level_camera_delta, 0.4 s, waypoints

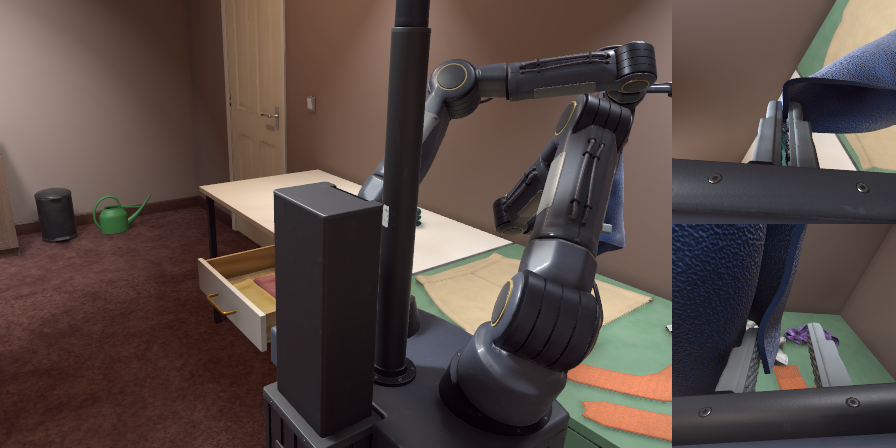R 596 389 1092, 97 19 18, 24 -39 -89, 36. L 604 160 1127, 34 56 76, -23 83 -51, 3. Base. Camera 1491, 1 33 94, 100 -2 0

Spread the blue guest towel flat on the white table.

R513501501501500500500 L500500500500500500498 B500499500
